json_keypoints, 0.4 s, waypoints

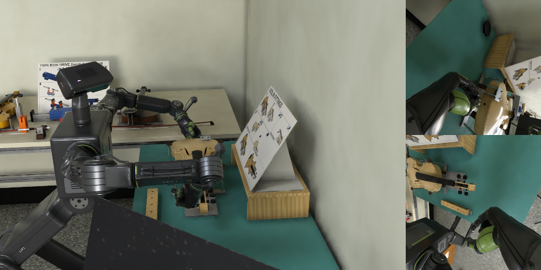R 343 -372 241, -78 59 -19, 39 22 -90, 8, tips 15 30 124, 15 64 125, 7 44 74, -10 40 66, -21 39 59. L 438 367 101, 1 -100 1, -64 0 77, 3, tips 16 -38 124, 24 -58 125, 6 -54 125, -10 -43 56, -22 -41 51. Base. Camera 372 -1656 931, 5 92 -38, 100 -6 -2
{"right": {"points": [437.1, -443.1, 264.6, 337.8, -375.1, 254.1, 348.8, -368.9, 228.6], "thumb": [15.2, 30.2, 124.2], "index": [15.4, 63.6, 125.0], "middle": [6.7, 43.6, 74.2], "ring": [-10.1, 40.1, 65.8], "little": [-21.1, 39.4, 59.2]}, "left": {"points": [436.7, 486.9, 100.0, 430.8, 366.9, 109.8, 445.7, 366.9, 91.9], "thumb": [15.6, -37.7, 123.9], "index": [23.9, -57.7, 125.0], "middle": [6.3, -54.2, 124.8], "ring": [-10.0, -43.3, 55.8], "little": [-21.7, -41.4, 51.2]}, "base": [0.0, 0.0, 0.000]}

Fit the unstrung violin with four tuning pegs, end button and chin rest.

{"right": {"points": [437.2, -443.0, 264.5, 337.8, -375.0, 254.3, 349.0, -368.6, 228.5], "thumb": [15.2, 30.3, 124.2], "index": [15.6, 64.0, 125.7], "middle": [6.6, 43.6, 74.2], "ring": [-10.2, 40.3, 65.3], "little": [-20.9, 39.6, 58.9]}, "left": {"points": [436.6, 483.6, 100.3, 431.7, 363.6, 107.9, 444.5, 363.7, 92.5], "thumb": [16.3, -47.7, 120.7], "index": [22.4, -51.2, 122.8], "middle": [6.0, -50.9, 123.0], "ring": [-10.4, -42.9, 55.7], "little": [-21.3, -41.4, 51.2]}, "base": [0.1, -0.2, 0.000]}
